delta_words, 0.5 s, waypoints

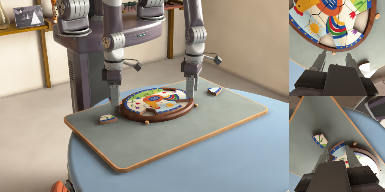R -108 609 1267, 0 100 0, -2 0 100, 55. L 184 612 1339, -1 100 0, 33 1 94, 62. Base. Camera 688, 0 43 90, 100 0 0

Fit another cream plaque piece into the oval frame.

R right 42 down 1 near 13 ccw 20 close 9 L right 58 down 3 away 56 ccw 13 tipright 1 B500500500
